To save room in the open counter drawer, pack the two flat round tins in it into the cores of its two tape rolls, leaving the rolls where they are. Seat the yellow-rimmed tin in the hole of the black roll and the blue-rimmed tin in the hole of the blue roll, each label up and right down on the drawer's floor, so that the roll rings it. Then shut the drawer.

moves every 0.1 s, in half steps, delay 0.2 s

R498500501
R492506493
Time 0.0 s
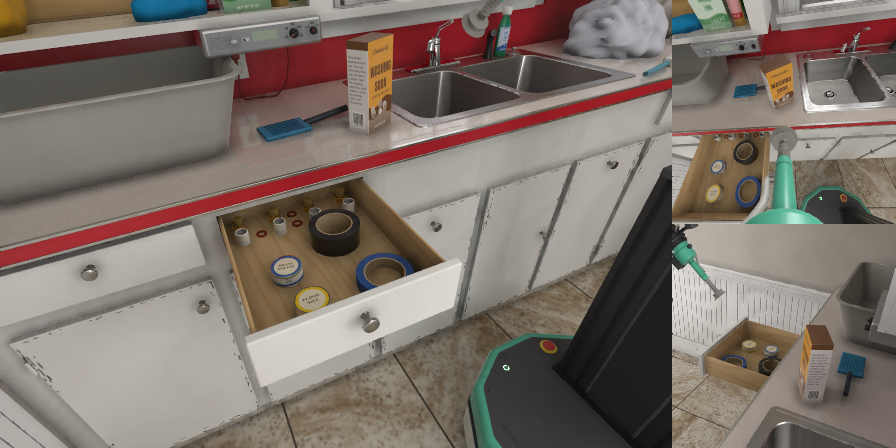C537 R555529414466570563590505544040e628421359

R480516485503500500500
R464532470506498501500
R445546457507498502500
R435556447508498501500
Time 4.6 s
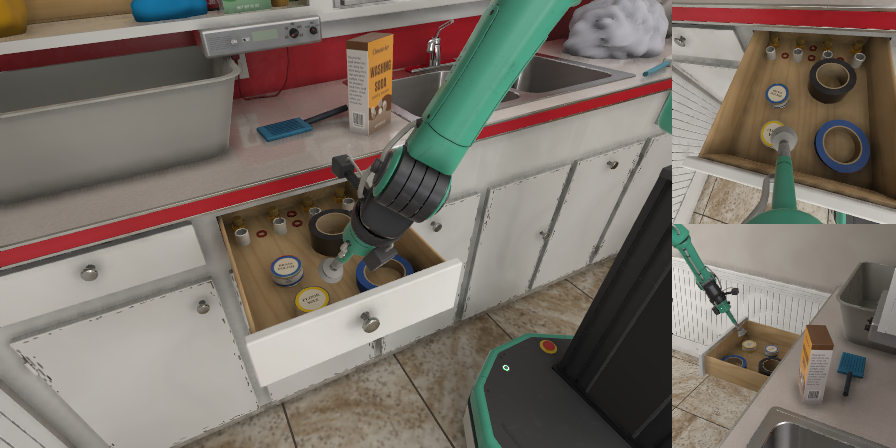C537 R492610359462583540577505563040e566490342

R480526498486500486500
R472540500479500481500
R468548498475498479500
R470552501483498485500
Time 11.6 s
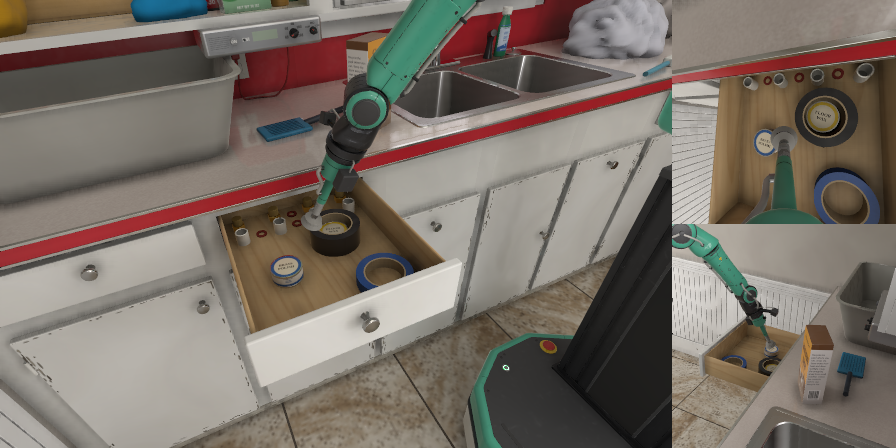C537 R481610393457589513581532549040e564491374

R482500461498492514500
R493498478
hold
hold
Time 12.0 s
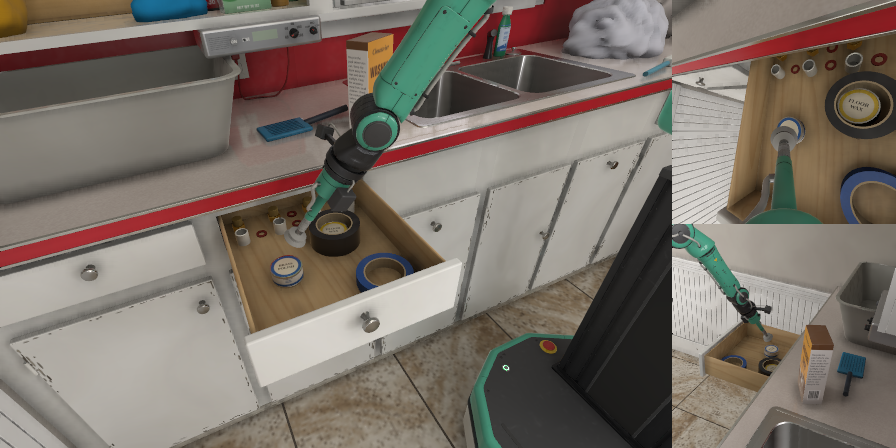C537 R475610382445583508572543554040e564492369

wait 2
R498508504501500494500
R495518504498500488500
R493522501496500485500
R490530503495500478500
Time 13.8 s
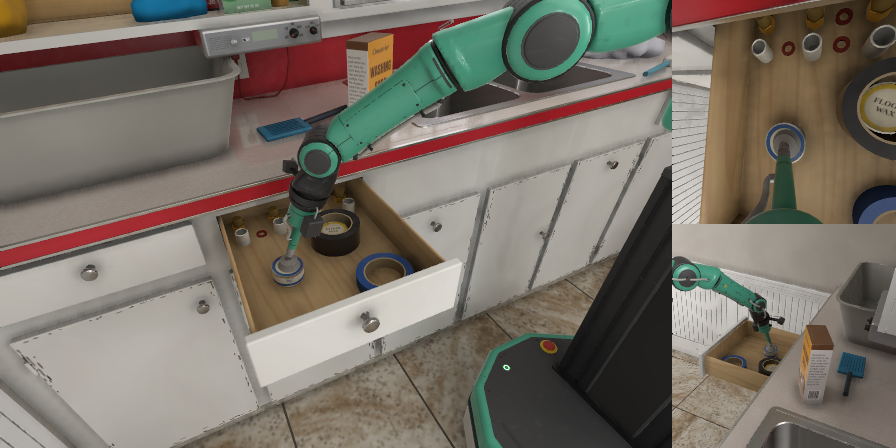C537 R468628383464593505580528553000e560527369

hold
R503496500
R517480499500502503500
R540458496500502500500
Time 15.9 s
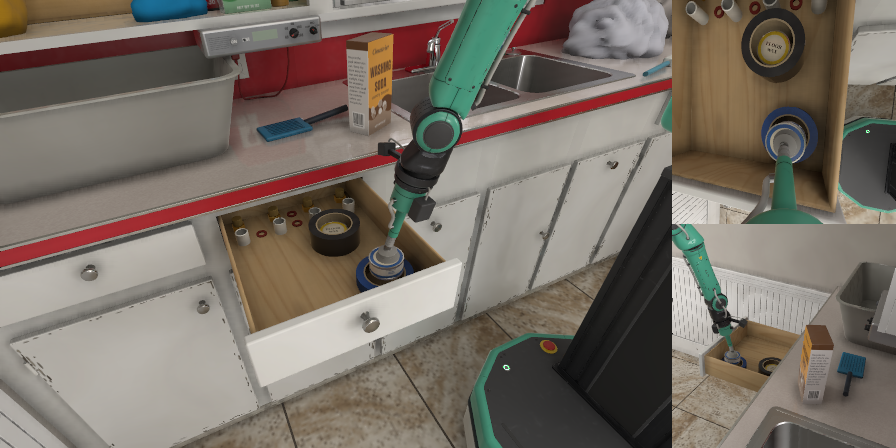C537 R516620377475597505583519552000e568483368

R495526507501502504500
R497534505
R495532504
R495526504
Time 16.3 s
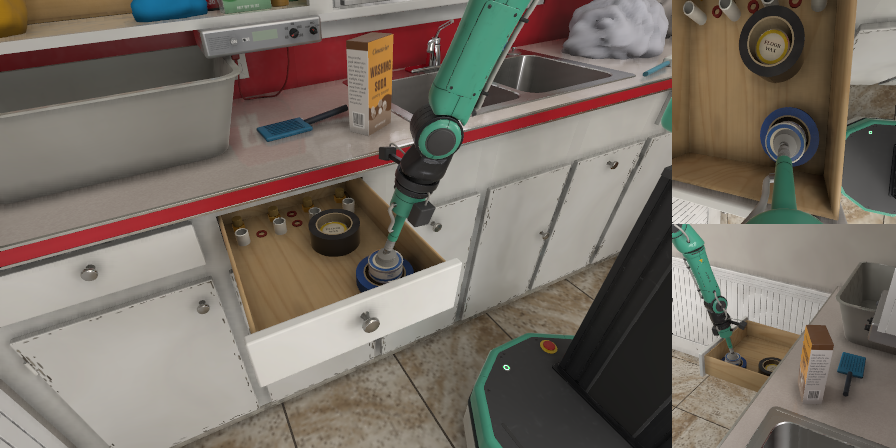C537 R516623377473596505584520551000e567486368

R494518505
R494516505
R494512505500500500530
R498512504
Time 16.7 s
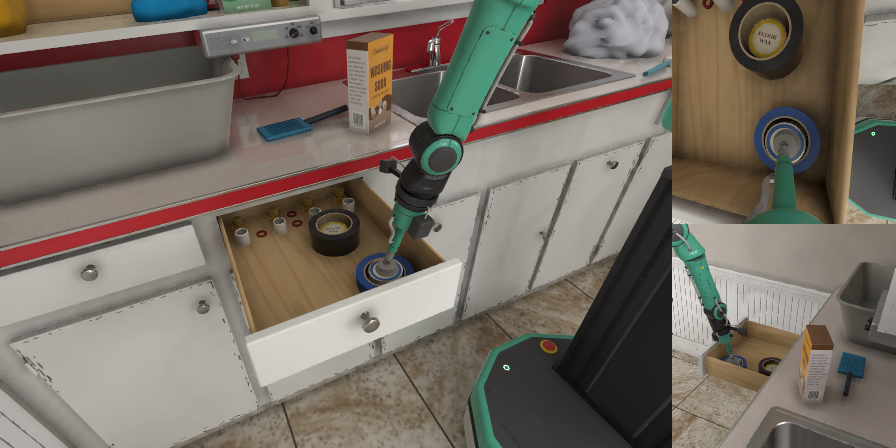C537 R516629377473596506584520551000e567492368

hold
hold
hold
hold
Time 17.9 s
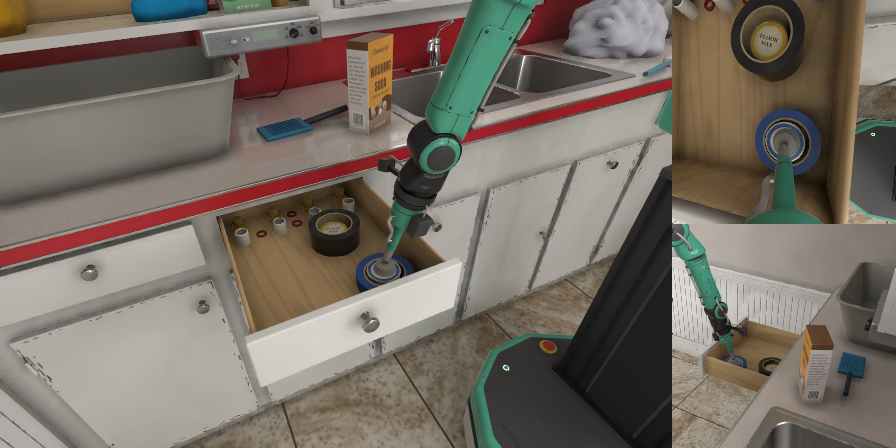C537 R516627378473596506583520552040e569490368

R505454496517492502500e539476475
R505438491522490503500
R507422479529486505500
R509420460532484505500
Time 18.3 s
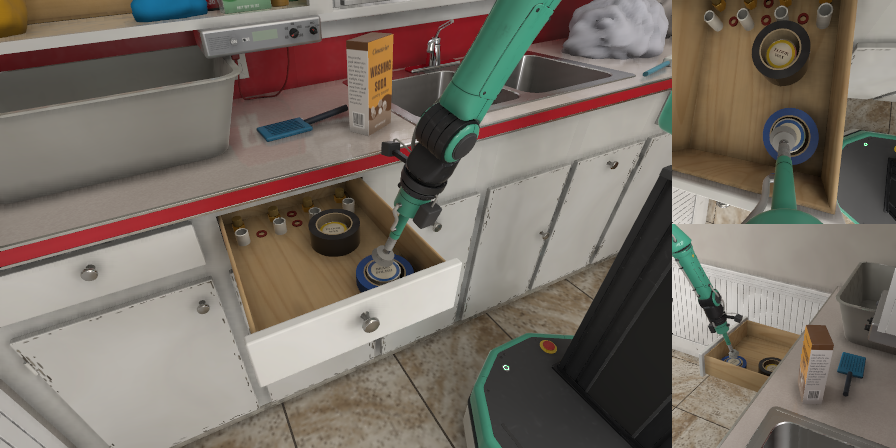C537 R516617376470594515580516558040e578486362

R517434441532484505500
R520458425532482505500
R522482416532482505500
R523500413532484505500
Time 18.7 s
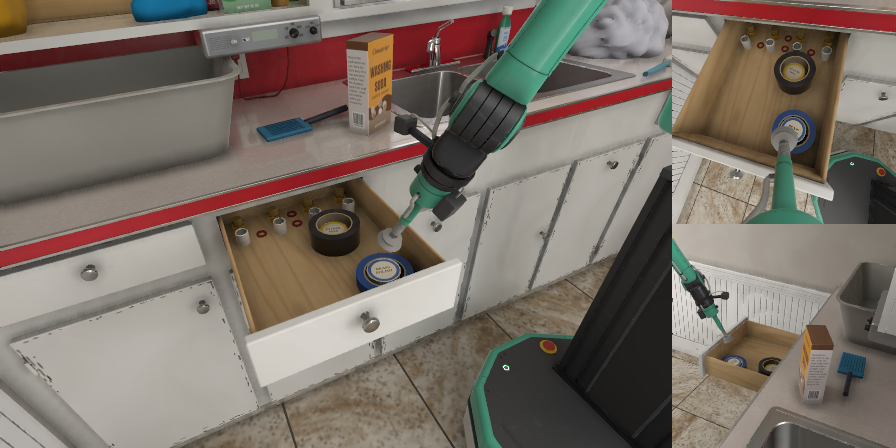C537 R518602368464588532572505569040e591479352

R522514416532484505500
R517540438532484505500
R510566458531484506500
R503582485529484505500
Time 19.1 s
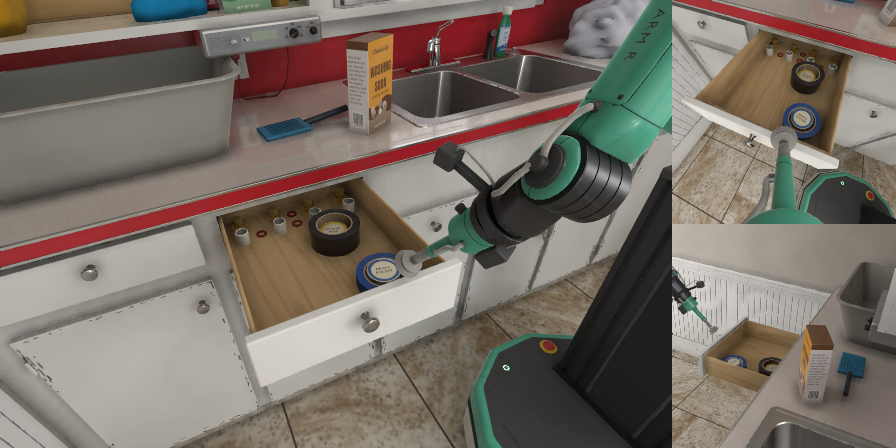C537 R523601349455576547563490577040e596484337

R498584501528484506500
R497568510522488505500
R499546511515492503500
R499522508507494502500
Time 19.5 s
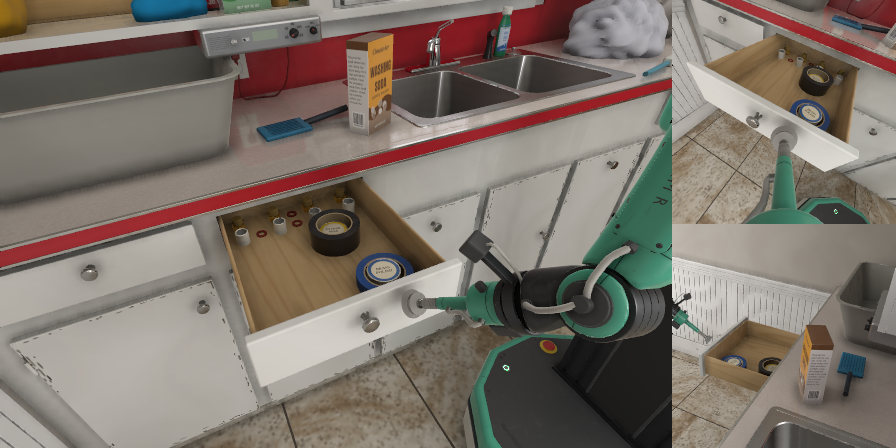C537 R524617343447562558555474579040e592505326

R501508504
hold
hold
hold
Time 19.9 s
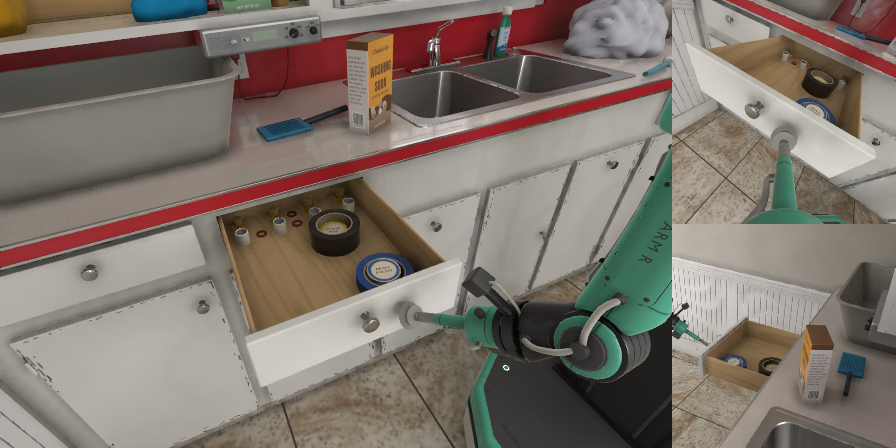C537 R524623345443556560552469579040e591513324

hold
R504498502
R505496503
hold
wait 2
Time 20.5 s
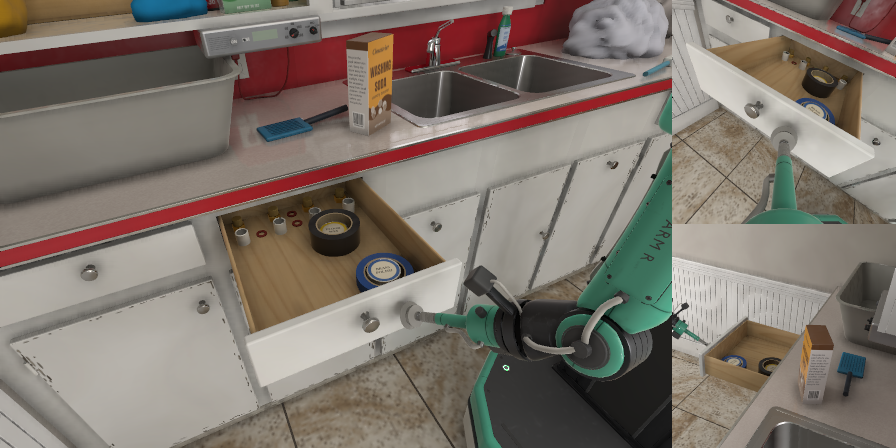C537 R524623345443557560552469579040e592513325

R495500519
R486500537
R480500555500502497500
R474498570500504497500
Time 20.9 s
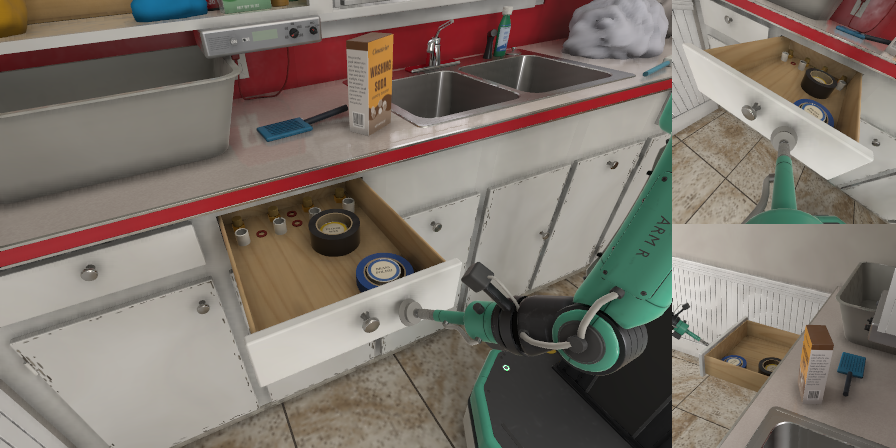C537 R523623347443557560552469579040e591512325

R464498590502506496500
R457500603502506496500
R453498611505508496500
R455498610503508495500
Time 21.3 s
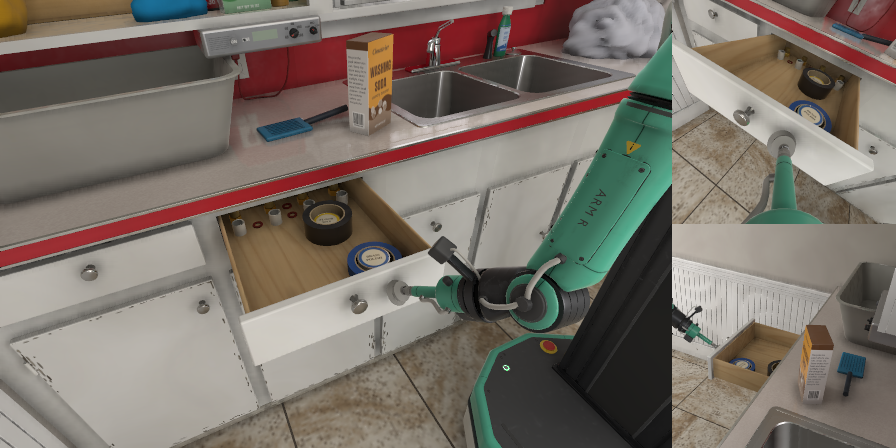C537 R517623362446558562554467578040e587512333

R455498610503508495500
R455498610502508496500
R453498611502508496500
R453496611502508496500
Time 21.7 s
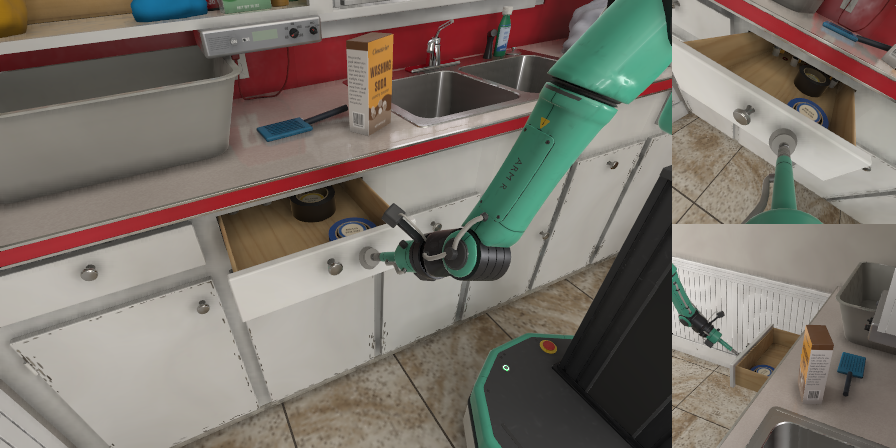C537 R507623384452558566557463573040e580514345

R453496611505506496500
R455496610505506496500
R459496599502506496500
R463496585500506497500
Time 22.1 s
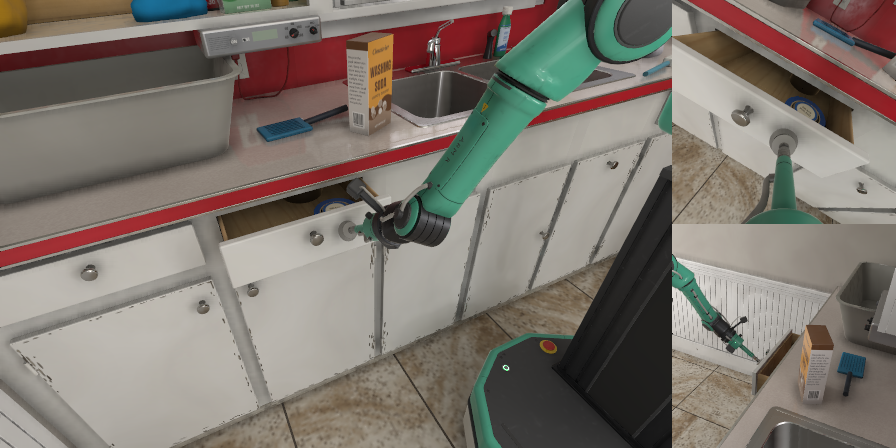C537 R498624407458558570559459569040e574519357

R471496566502504499500
R478496553
R482498542
R486498537
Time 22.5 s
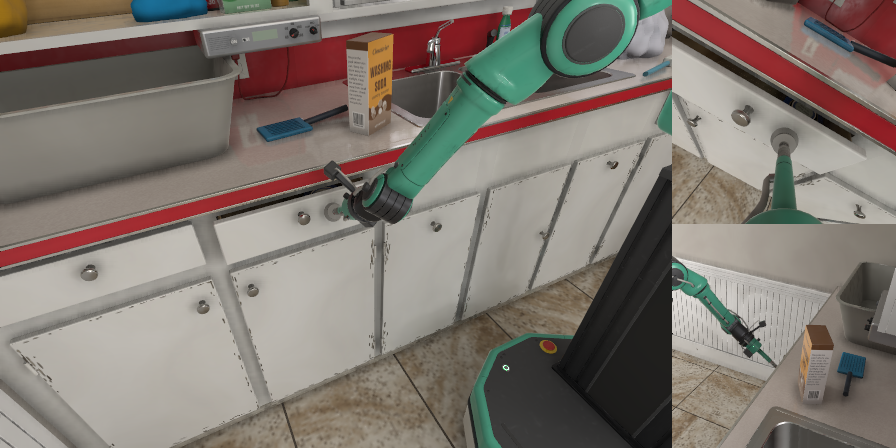C537 R491623423462558572561457567040e570525366

R495500519e505514509
R497494510
R498494504
hold
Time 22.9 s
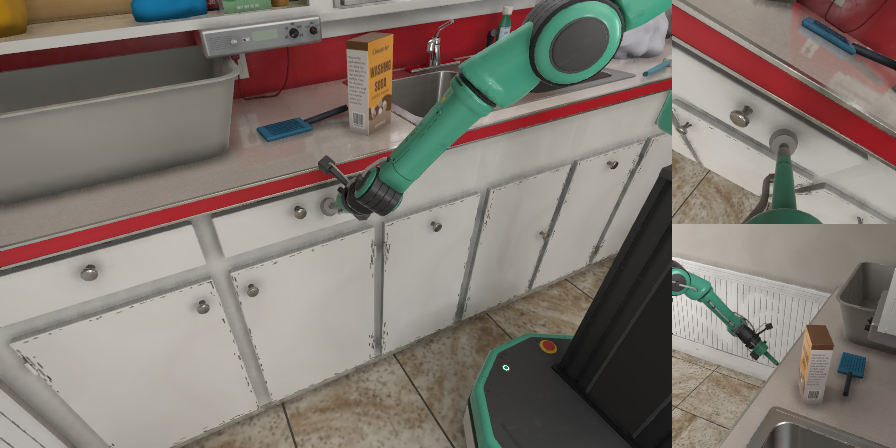C537 R488624429462558572561457567040e570528370

R501496502
R507488487
R516480469
R528470442
R540464422
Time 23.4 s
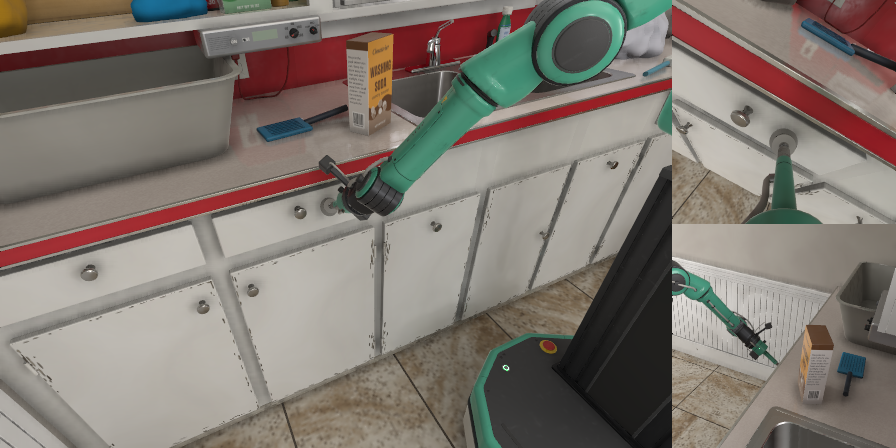C537 R489623428462557572561457567040e571527369

R543458412
R544460417
R535470434
R525480454
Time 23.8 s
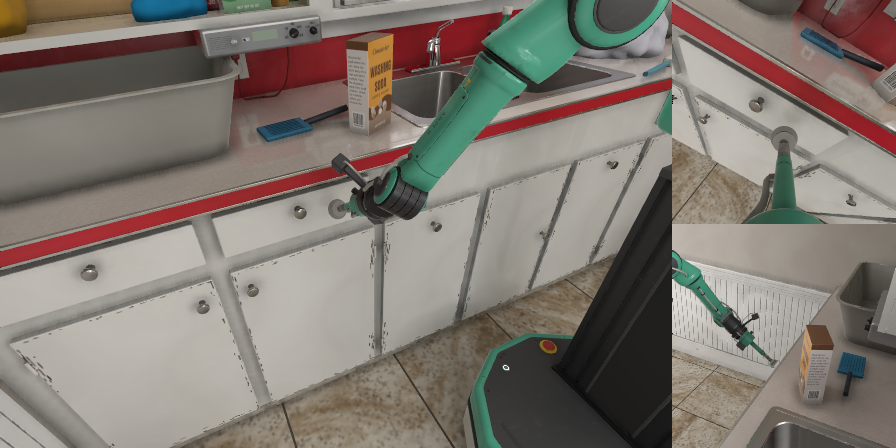C537 R496616413461557572561457567040e573515361

R514490479
hold
hold
hold
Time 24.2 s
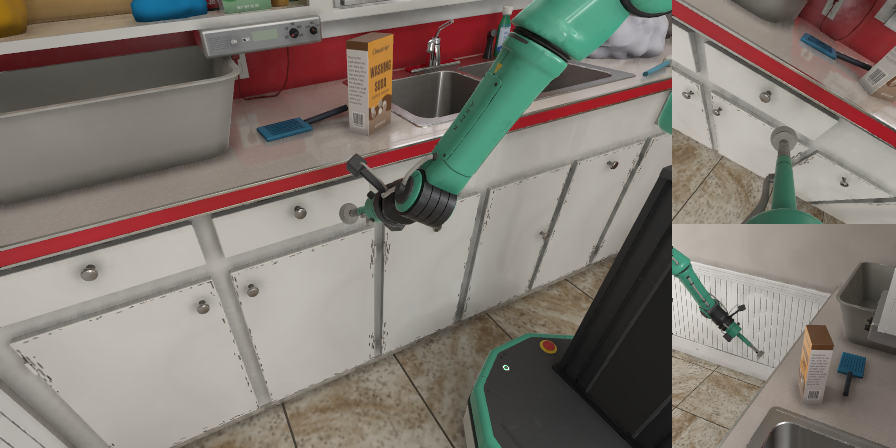C537 R501611402461557572561457567040e576508355

hold
hold
hold
hold
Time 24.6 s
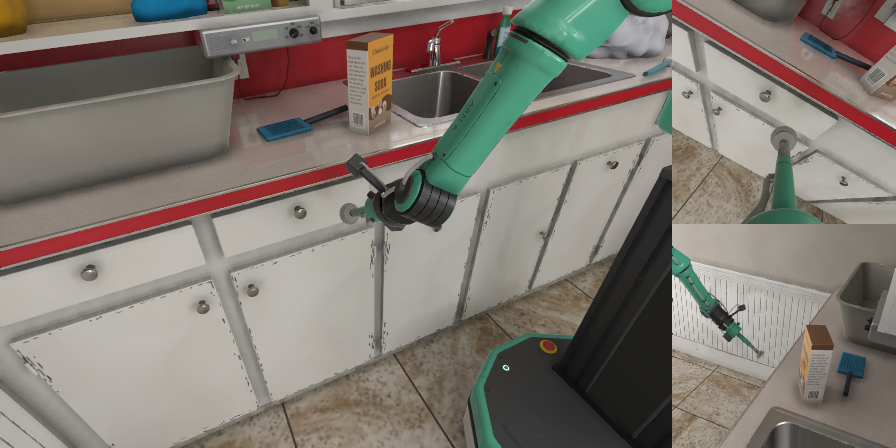C537 R501611402462558572561457567040e576508355

hold
hold
hold
hold
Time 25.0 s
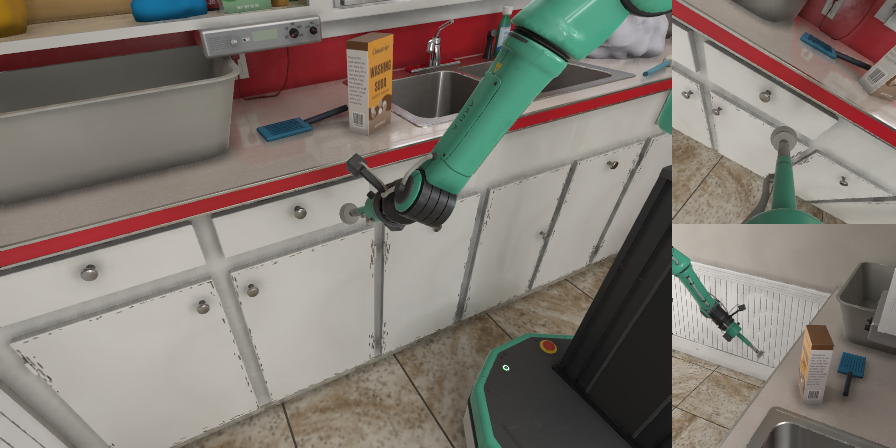C537 R501611402462558572561457567040e576508355

done
